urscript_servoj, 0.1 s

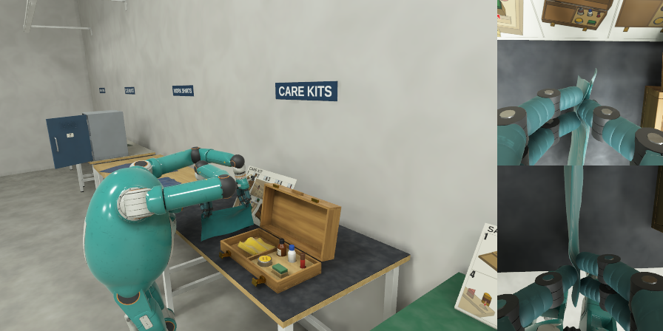R joints 99 24 -70 108 -86 92 -4, 306 68 147, 0 0 -100, 31 -95 0, 0, tips 0 -11 146, 12 5 148, -12 5 147. L joints 94 49 -75 90 -93 87 -12, 529 135 149, 16 5 -99, 29 -96 0, 0, tips 0 7 146, 12 -6 147, -12 -6 147. Torso joints 485. Base. Camera 91 -1499 775, 26 93 -24, 96 -28 -4
servoj([1.7298, 0.4172, -1.2276, 1.8787, -1.5019, 1.6025, -0.0750]) # right
rq_move(255) # right
set_thumb([0.000, -0.011, 0.146]) # right
set_index([0.012, 0.005, 0.148]) # right
set_middle([-0.012, 0.005, 0.147]) # right
servoj([1.6434, 0.8570, -1.3028, 1.5674, -1.6258, 1.5183, -0.2151]) # left
rq_move(255) # left
set_thumb([0.000, 0.007, 0.146]) # left
set_index([0.012, -0.006, 0.147]) # left
set_middle([-0.012, -0.006, 0.147]) # left
set_torso([0.485])
set_base([0.000, 0.000, 0.0000])

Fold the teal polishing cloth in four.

servoj([1.7288, 0.4152, -1.2292, 1.8782, -1.5022, 1.6015, -0.0736]) # right
set_thumb([0.000, 0.001, 0.141]) # right
set_index([0.012, -0.006, 0.142]) # right
set_middle([-0.012, -0.003, 0.143]) # right
servoj([1.6411, 0.8579, -1.3032, 1.5664, -1.6269, 1.5165, -0.2165]) # left
set_thumb([0.000, -0.005, 0.140]) # left
set_index([0.012, 0.003, 0.143]) # left
set_middle([-0.012, 0.003, 0.143]) # left
set_base([0.000, 0.000, 0.0001])
